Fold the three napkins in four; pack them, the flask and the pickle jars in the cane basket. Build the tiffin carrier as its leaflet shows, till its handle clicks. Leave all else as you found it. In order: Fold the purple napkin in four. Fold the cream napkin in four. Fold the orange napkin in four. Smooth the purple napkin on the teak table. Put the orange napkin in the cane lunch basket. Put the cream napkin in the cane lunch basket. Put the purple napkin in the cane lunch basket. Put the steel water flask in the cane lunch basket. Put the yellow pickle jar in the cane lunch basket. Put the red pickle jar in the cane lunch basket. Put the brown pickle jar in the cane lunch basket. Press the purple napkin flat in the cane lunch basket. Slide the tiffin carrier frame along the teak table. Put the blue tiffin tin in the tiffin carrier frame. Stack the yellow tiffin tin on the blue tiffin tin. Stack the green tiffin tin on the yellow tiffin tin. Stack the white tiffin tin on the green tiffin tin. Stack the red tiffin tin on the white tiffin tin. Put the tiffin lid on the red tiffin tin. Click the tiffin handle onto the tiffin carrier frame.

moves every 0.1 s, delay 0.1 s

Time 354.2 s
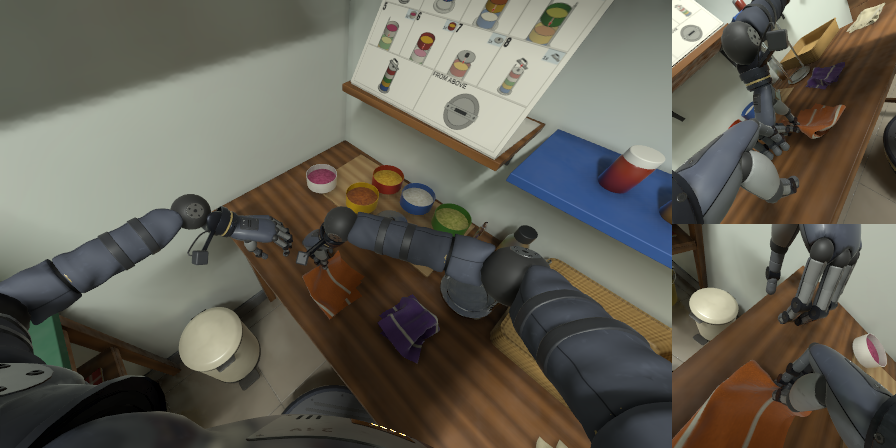C552 R492656338515598486430521568000t515535626i522549625m503550627r488547622l472549609e575592294 L461644338518598503403518485040t515480625i521425625m504425625r487425622l472423609e381588274 E508552

R507487494503500503500
R506488494503500503500
R505490495502500503500
hold
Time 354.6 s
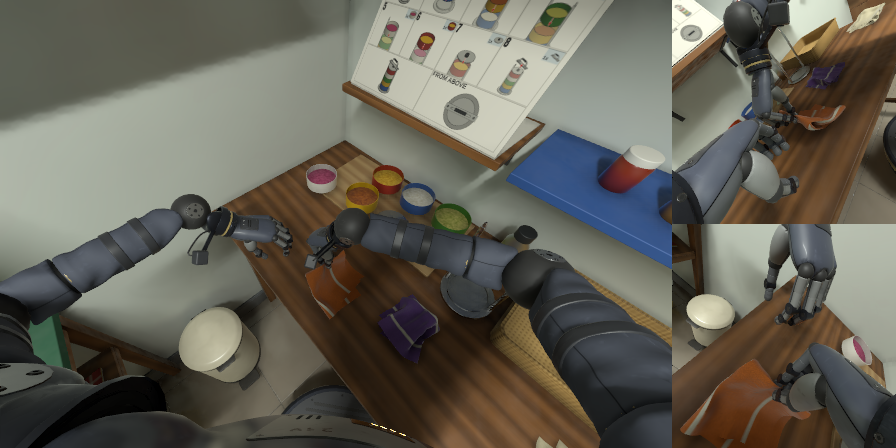C552 R494651336511599490429514569000t515535626i522549625m503550627r488547622l472549609e581592293 L461644338518598503403518485040t515480625i521425625m504425625r487425622l472423609e381588274 E508552

R501498499
hold
R500500500
hold
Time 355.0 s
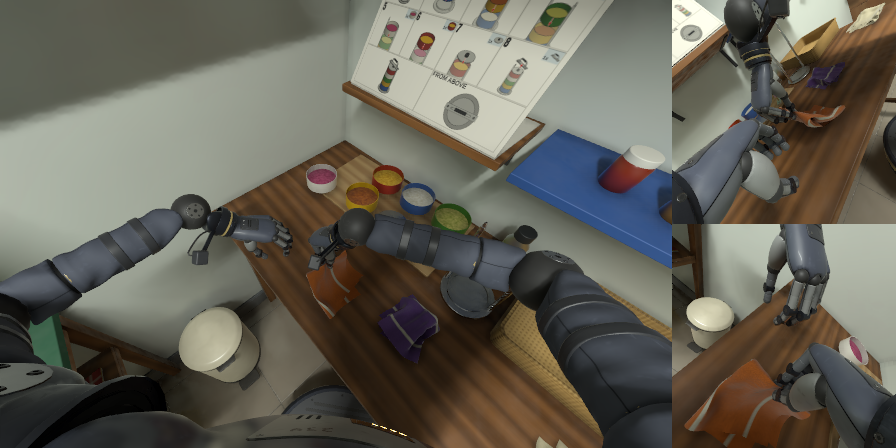C552 R495650335510599490429514569000t515535626i522549625m503550627r488547622l472549609e582592293 L461644338518598503403518485040t515480625i521425625m504425625r487425622l472423609e381588274 E508552

hold
R503492497501501501500
R506483493502502502500
R509478491503503502500
R510477490503503503500e518492496
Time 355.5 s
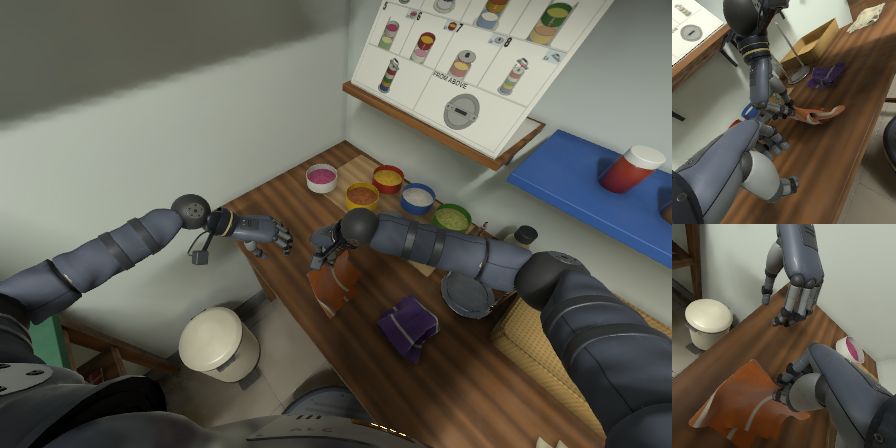C552 R496645333508599492430511571000t515535626i522549625m503550627r488547622l472549609e586591291 L461644338518598503403518485040t515480625i521425625m504425625r487425622l472423609e381588274 E508552

R510474490504503503500
R510473489504503503500
R510476489503506503500
R510479490503510502500
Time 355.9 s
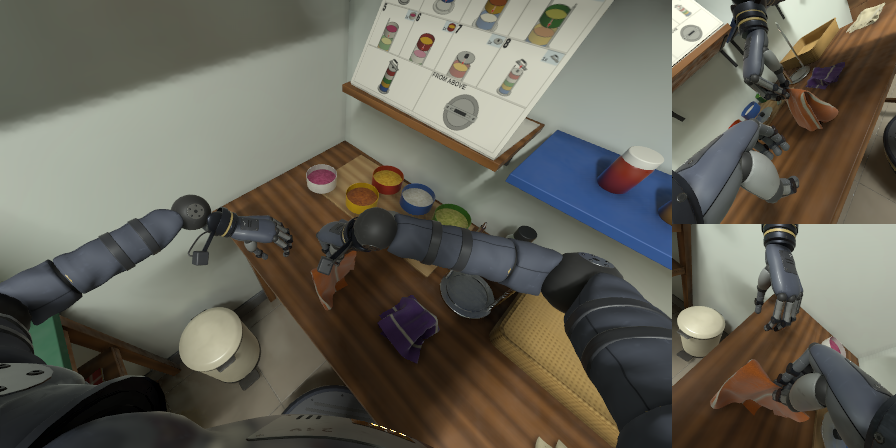C552 R501635329503600498434503575000t515535626i522549625m503550627r488547622l472549609e594588289 L461644338518598503403518485040t515480625i521425625m504425625r487425622l472423609e381589274 E508552

R510481490503512502500
R510481490503512502500
R510481490503512502500
R510482490503512502500
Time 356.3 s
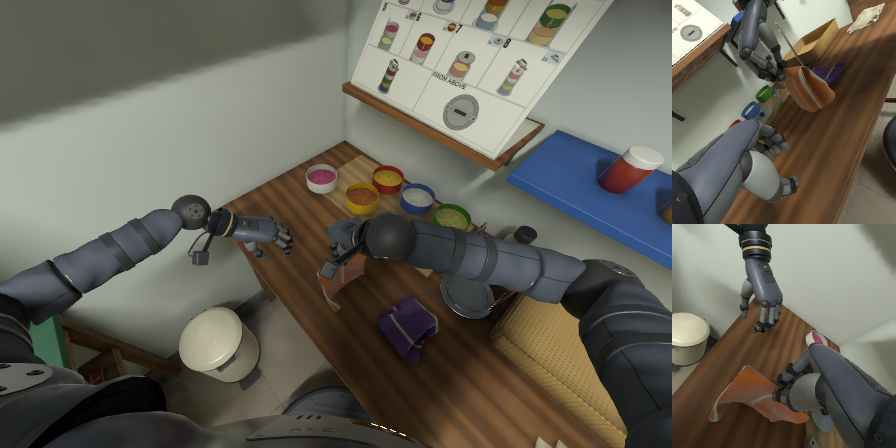C552 R505626325499600503448497585000t515535626i522549625m503550627r488547622l472549609e597589286 L461644338518598503403518485040t515480625i521425625m504425625r487425622l472423609e381589274 E508552

R510487490502512502500
R511492489502512501500
R512495489503512500500
R511497490503512500500e501503497
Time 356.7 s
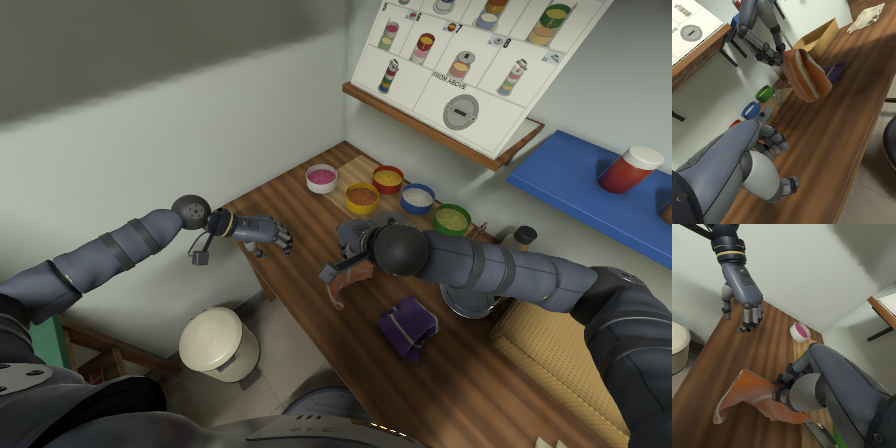C552 R509621321497600507464492593000t515535626i522549625m503550627r488547622l472549609e599591284 L461644338518598503403518485040t515480625i521425625m504425625r487425622l472423609e381589274 E508552

R510498490502511500500
R510497491502511500500
R510498491502510501500
R509498491502509501500
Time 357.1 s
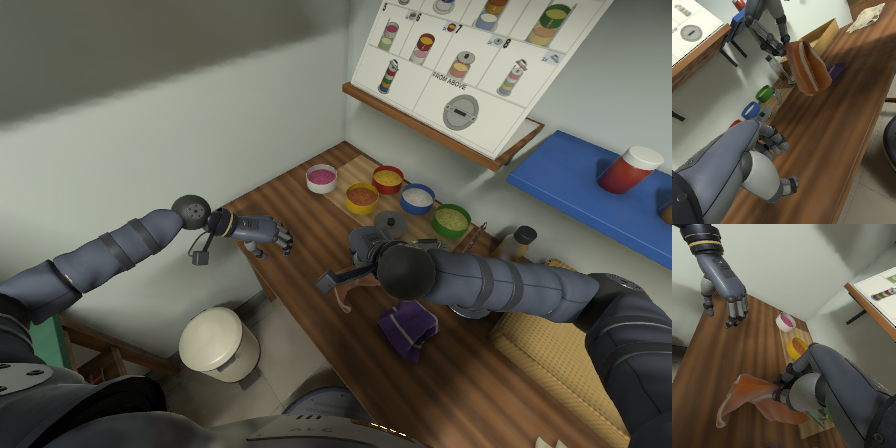C552 R514620317498599511481488597000t515535626i522549625m503550627r488547622l472549609e599593282 L461644338518598503403518485040t515480625i521425625m504425625r487425622l472423609e381589274 E508552

R508498492502509500500
R506498494502508500500
R503499497
R501499499
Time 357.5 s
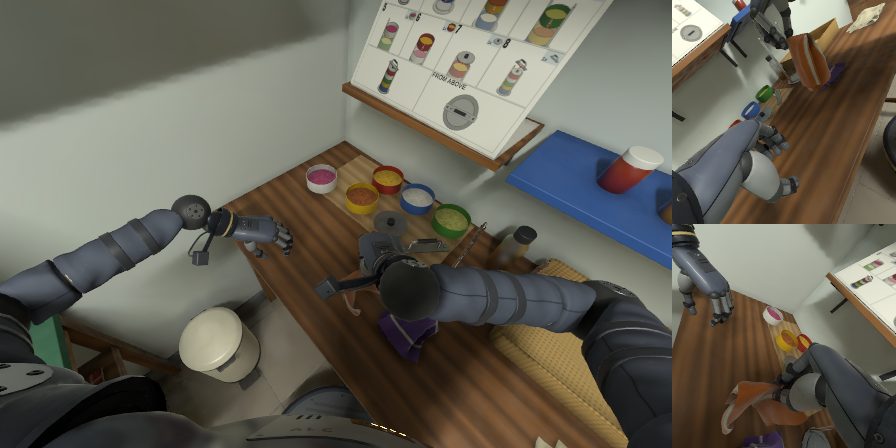C552 R517619314499599515493485599000t515535626i522549625m503550627r488547622l472549609e598595281 L461644338518598503403518485040t515480625i521425625m504425625r487425622l472423609e381589274 E508552

hold
hold
hold
hold
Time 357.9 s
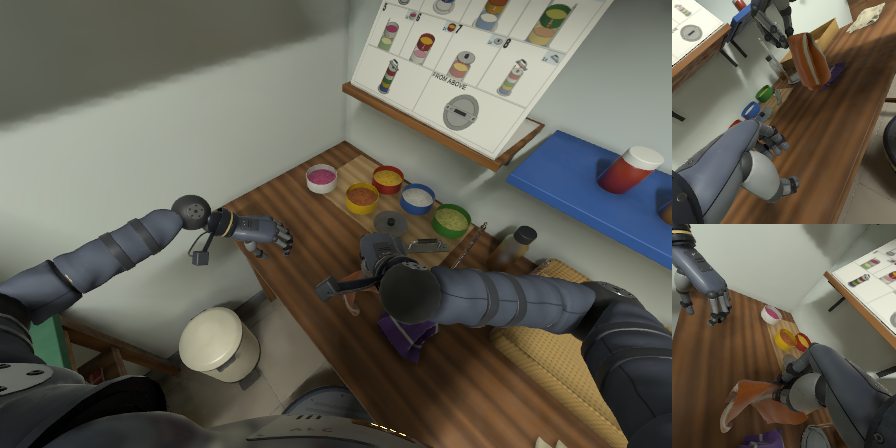C552 R517619314499599514493485599000t515535626i522549625m503550627r488547622l472549609e598595281 L461644338518598503403518485040t515480625i521425625m504425625r487425622l472423609e381589274 E508552

B500500498
B500500490
B500500477
R502500500 B500500463
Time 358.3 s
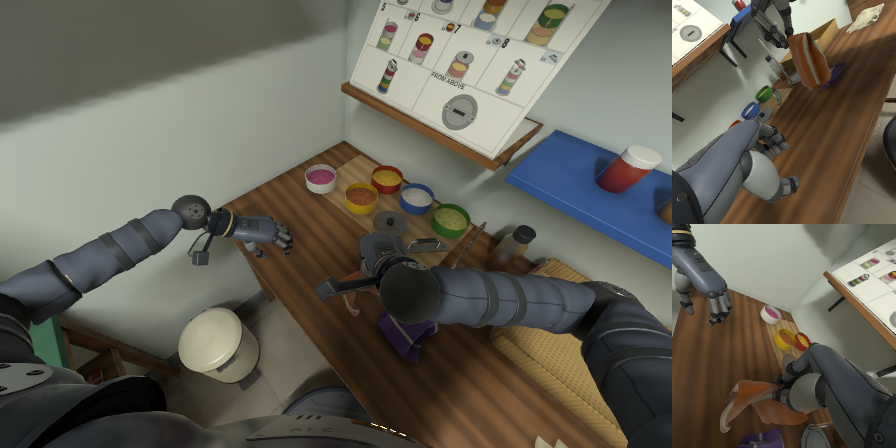C552 R518619314499599514493486599000t515535626i522549625m503550627r488547622l472549609e600595280 L461644338518598503403518485040t515480625i521425625m504425625r487425622l472423609e382589276 E508552

L502500500 B500500451
B500500442
R501500499 L502500500 B500500435
R500500499500501500500 B500500430
